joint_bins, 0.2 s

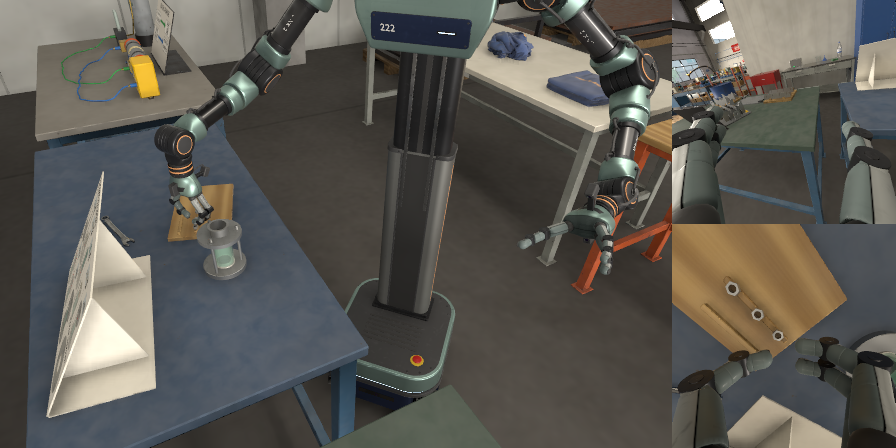R joints 6 35 69 36 -79 -94, 423 -502 56, 0 1 -100, 15 99 1, 22, tips 0 -20 130, 12 19 131, -12 19 131. L joints -31 47 95 4 30 110, 467 380 248, 91 -40 -7, -41 -87 -28, 126, tips 0 75 145, 12 -74 147, -12 -74 147. Torso joints 933. Base. Camera 1235 228 808, -75 -29 -60, -36 93 0

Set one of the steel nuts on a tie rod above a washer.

131 124 114 125 138 99 43 128 128 128 128 128 128 128 128 128 128 128 128 128 128 128 255 128 128 128 128 128 128 128 128 128 128 128 128 128
